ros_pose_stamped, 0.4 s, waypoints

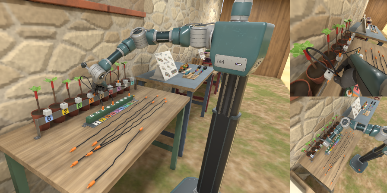R 376 -681 149, 19 -43 -88, -92 -40 0, 1, tips 15 34 125, 16 56 126, 7 43 70, -10 41 62, -21 40 56. Base. Camera 926 284 558, -68 -63 -37, -70 71 6
pose: {position: {x: 0.3764, y: -0.6805, z: 0.1492}, orientation: {x: 0.810, y: -0.534, z: 0.202, w: 0.132}}
gripper: {position: 0.0009}
thumb: {thumb_x: 0.0147, thumb_y: 0.0339, thumb_z: 0.1247}
index: {index_x: 0.0163, index_y: 0.0562, index_z: 0.1260}
middle: {middle_x: 0.0066, middle_y: 0.0435, middle_z: 0.0695}
ring: {ring_x: -0.0095, ring_y: 0.0408, ring_z: 0.0617}
little: {little_x: -0.0208, little_y: 0.0402, little_z: 0.0556}
base: {forward: 0.0000, left: 0.0000, turn_left: 0.000}

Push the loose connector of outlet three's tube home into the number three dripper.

pose: {position: {x: 0.3753, y: -0.6828, z: 0.1771}, orientation: {x: 0.789, y: -0.501, z: 0.301, w: 0.191}}
gripper: {position: 0.0000}
thumb: {thumb_x: 0.0168, thumb_y: 0.0506, thumb_z: 0.1195}
index: {index_x: 0.0190, index_y: 0.0394, index_z: 0.1196}
middle: {middle_x: 0.0066, middle_y: 0.0435, middle_z: 0.0648}
ring: {ring_x: -0.0096, ring_y: 0.0416, ring_z: 0.0572}
little: {little_x: -0.0210, little_y: 0.0410, little_z: 0.0523}
base: {forward: 0.0001, left: 0.0000, turn_left: 0.000}
